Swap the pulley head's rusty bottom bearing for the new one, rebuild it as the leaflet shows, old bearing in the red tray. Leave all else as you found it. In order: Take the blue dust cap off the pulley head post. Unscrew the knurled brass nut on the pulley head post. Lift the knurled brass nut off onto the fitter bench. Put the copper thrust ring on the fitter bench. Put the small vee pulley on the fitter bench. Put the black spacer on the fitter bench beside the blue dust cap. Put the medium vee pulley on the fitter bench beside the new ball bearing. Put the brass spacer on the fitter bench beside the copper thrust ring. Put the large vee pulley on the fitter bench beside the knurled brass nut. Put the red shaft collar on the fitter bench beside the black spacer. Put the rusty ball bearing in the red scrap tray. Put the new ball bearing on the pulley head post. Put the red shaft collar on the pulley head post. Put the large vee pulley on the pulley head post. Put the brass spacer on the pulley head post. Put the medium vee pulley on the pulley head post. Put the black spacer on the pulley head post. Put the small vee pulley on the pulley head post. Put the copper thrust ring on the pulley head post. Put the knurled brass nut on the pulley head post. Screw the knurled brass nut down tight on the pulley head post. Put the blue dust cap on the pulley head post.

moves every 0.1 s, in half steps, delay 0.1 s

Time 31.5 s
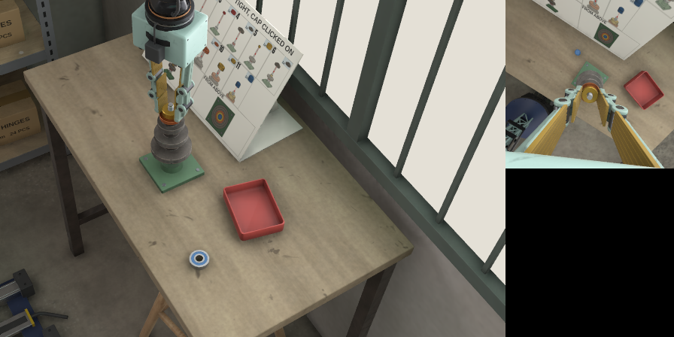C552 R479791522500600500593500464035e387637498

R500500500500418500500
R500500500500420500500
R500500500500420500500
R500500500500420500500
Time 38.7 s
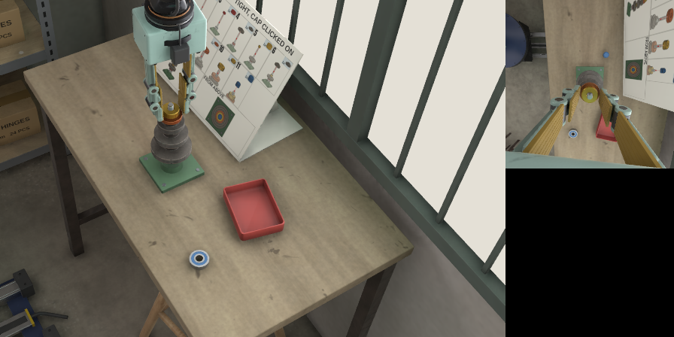C552 R479791522500600500596500529044e387637498

R500500500500578500500
R500500500500580500500
R500500500500580500500
R500500500500580500500
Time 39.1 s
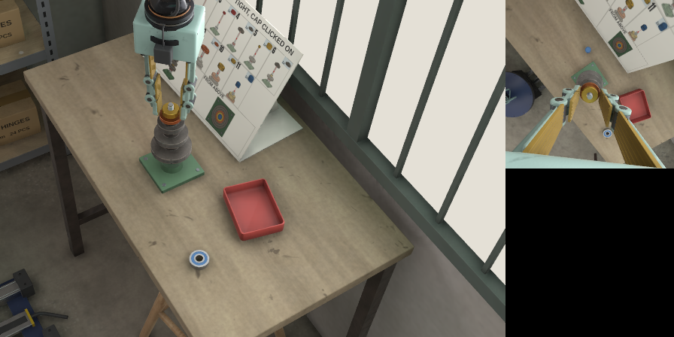C552 R479791522500600500595500468044e387637498

R500500500500580500500
R500500500500578500500
R500500500500578500500
R500500500500564500500
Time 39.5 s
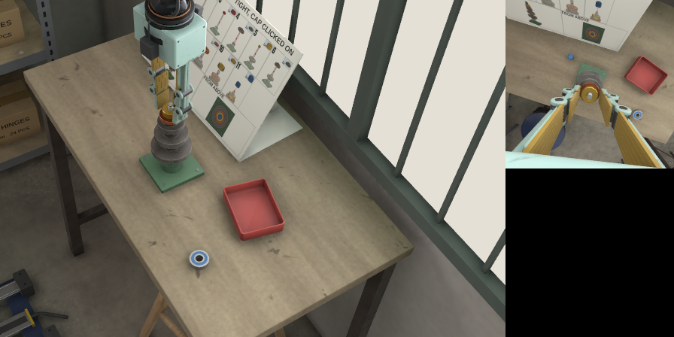C552 R479791522500600500559500419044e387637498

R500500500500532500500
hold
hold
R500500500500498500460
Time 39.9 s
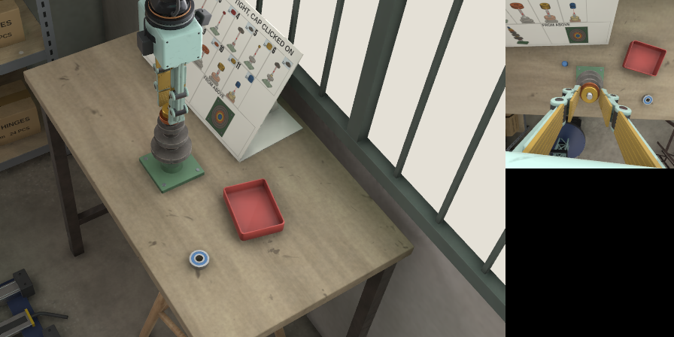C552 R479791522500600500546500411044e387637498

R500500500500500500460
R500500500500500500460
hold
R500500500500500500465
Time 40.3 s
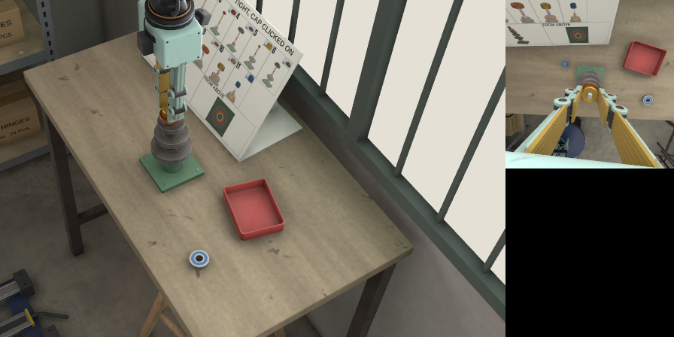C552 R479791522500600500547500412035e387637498

hold
R500500500500484500500
R500500500500452500500
R500500500500428500500
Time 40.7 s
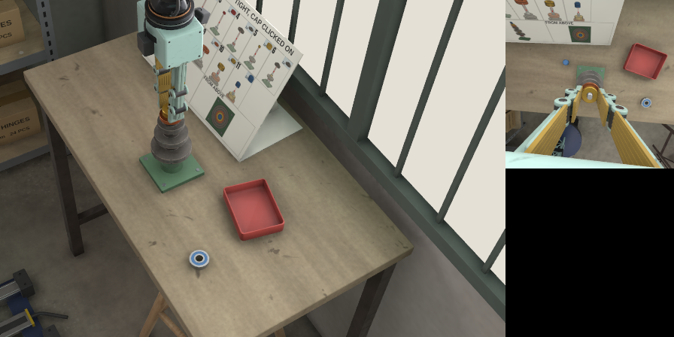C552 R479791522500600500561500421034e387637498

R500500500500420500500
R500500500500420500500
R500500500500420500500
R500500500500420500500
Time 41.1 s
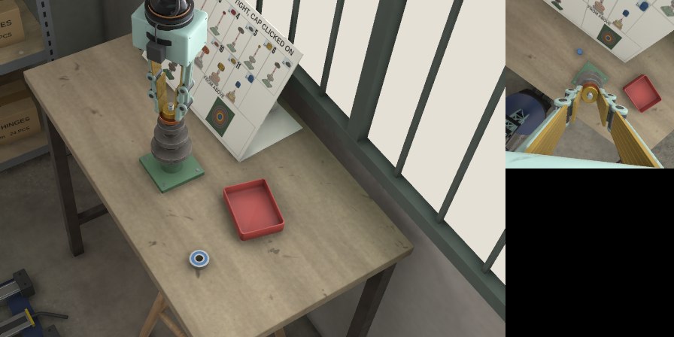C552 R479791522500600500596500471034e387637498

R500500500500420500500
R500500500500420500500
R500500500500422500500
R500500500500422500500
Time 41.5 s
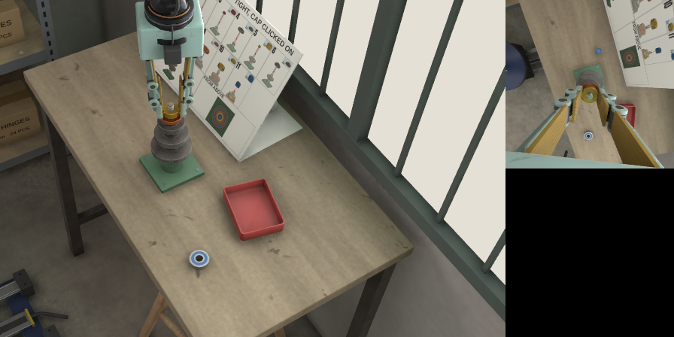C552 R479791522500600500595500532034e387637498

R500500500500420500500
R500500500500420500500
R500500500500420500500
R500500500500420500500
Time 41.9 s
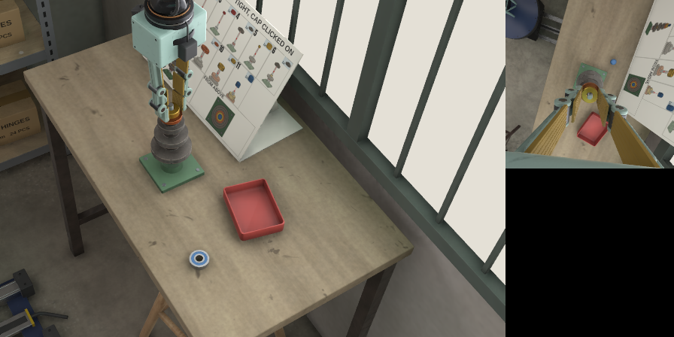C552 R479791522500600500559500581034e387637498

R500500500500420500500
R500500500500420500500
R500500500500420500500
R500500500500422500500
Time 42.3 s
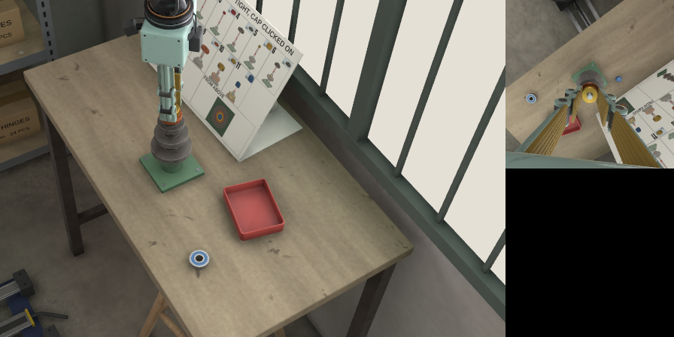C552 R479791522500600500508500600034e387637498

R500500500500420500500
R500500500500420500500
R500500500500420500500
R500500500500420500500
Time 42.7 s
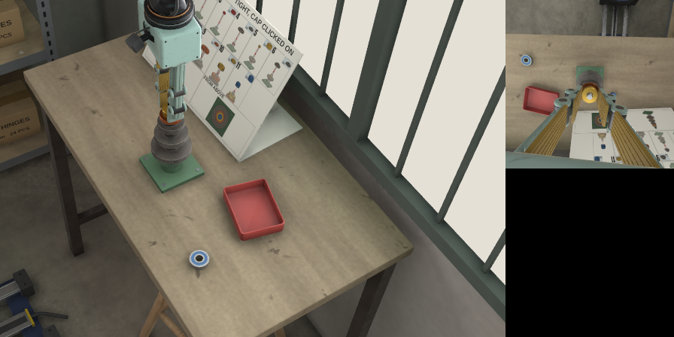C552 R479791522500600500442500581034e387636498

R500500500500422500500
R500500500500420500500
R500500500500420500500
R500500498500420500500
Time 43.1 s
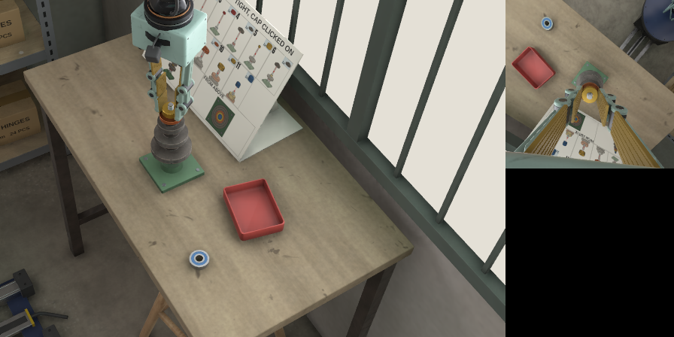C552 R479791522500600500406500533034e387636497

R500500498500420500500
R500500500498420500500
R500500500498420500500
R500500500500420500500
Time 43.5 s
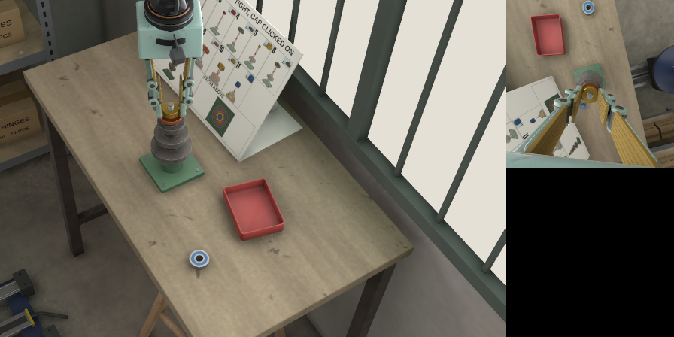C552 R479791522500600500402500479034e387637497

R500500498500420500500
R500500498500422500500
R500500500500422500500
R500500500500420500500
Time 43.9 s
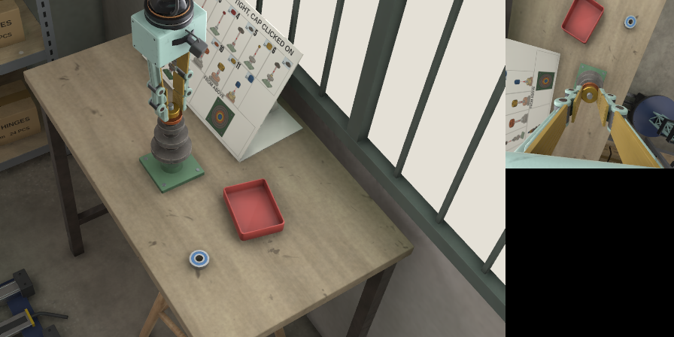C552 R479791522500600500432500426034e387637497

R500500500500420500500
R500500500500420500500
R500500500500420500500
R500500500500442500500
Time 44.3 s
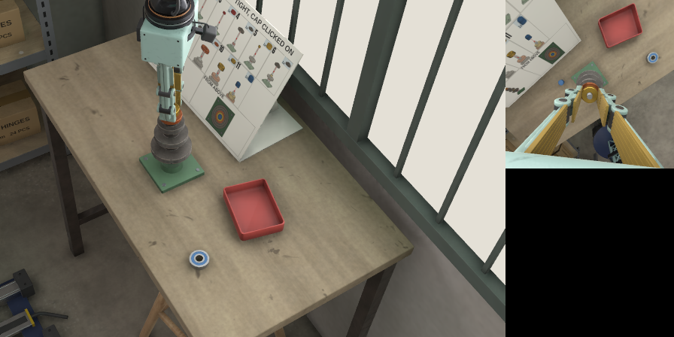C552 R479790522500600500496500400034e387637497

R500500500500476500500
hold
hold
R500500500500500500510
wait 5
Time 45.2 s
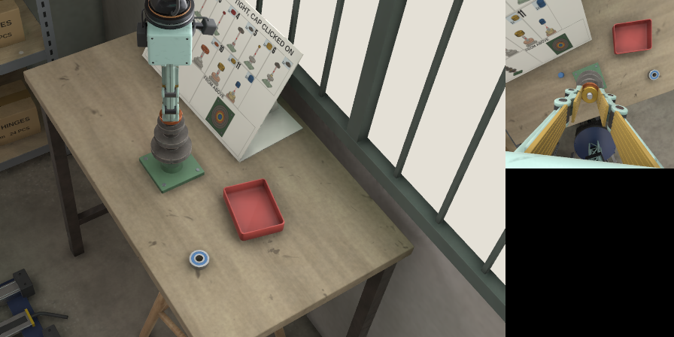C552 R479790522500600500506500400034e387637497

hold
hold
R500500500500508500500
R500500500500538500500
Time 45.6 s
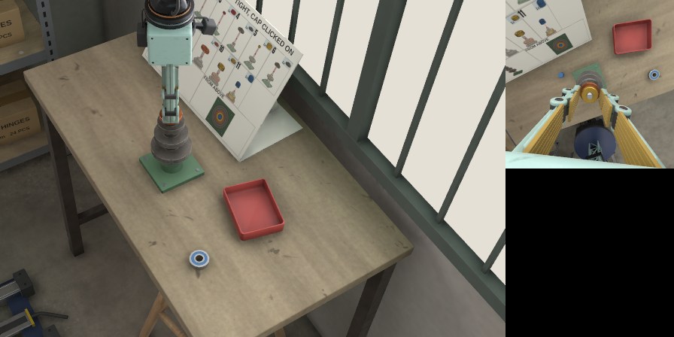C552 R479790522500600500506500400045e387637497

R500500500500566500500
R500500500500578500500
R500500500500580500500
R500500500500580500500
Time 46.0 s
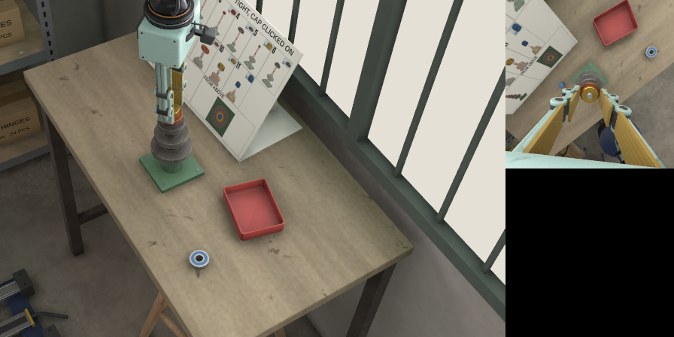C552 R479790522500600500457500410045e387637497

R500500500500580500500
R500500500500580500500
R500500500500580500500
R500500500500578500500
